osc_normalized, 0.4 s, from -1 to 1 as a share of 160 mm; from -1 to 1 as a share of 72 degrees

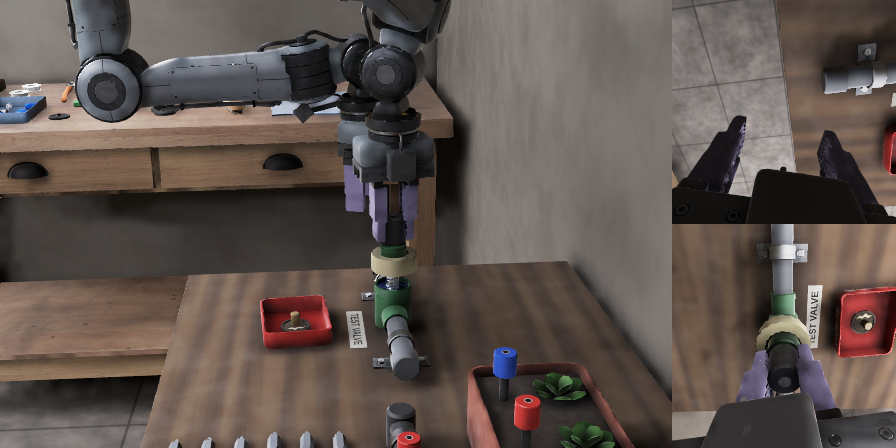R 433 24 146, 0 0 -100, -98 -17 0, 27. L 408 249 119, 0 -1 -100, -30 -95 1, 70. Base. Camera 323 -1072 555, 3 94 -34, 100 -4 -2

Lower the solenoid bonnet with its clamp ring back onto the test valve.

[-0.003, 0.045, 0.000, 0.000, 0.000, 0.003, 0.64, -0.027, 0.185, -0.004, -0.002, 0.000, 0.073, -0.49, 0.000, 0.000, 0.000]
